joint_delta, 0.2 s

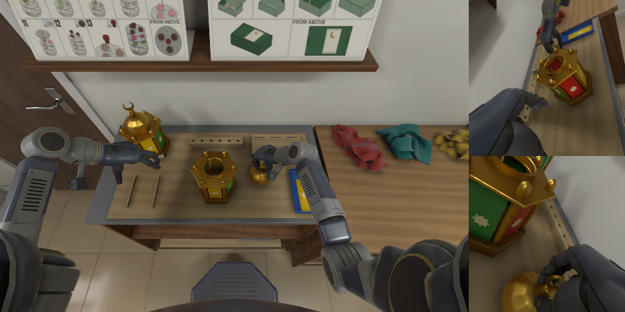R joints 23 17 -34 72 36 -58 -46, 510 -105 94, 0 1 -100, 69 72 0, 14, tips 16 31 124, 23 59 125, 6 60 126, -10 40 62, -21 39 55. L joints 87 44 -79 98 76 -83 -58, 406 295 249, 0 -1 -100, -50 87 0, 96, tips 15 13 123, 23 -104 125, 6 -106 125, -10 -40 66, -21 -39 59. Torso joints 822. Base. Head 0 57. Camera 103 2 819, 54 0 -84, 0 -100 0

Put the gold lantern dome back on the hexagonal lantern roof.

R503503502536490466521487t501519493i499492497m500490496r500500497l500500499 L502505502496504496495500t500501500i500498499m500500500r500500499l500500500 B500500500
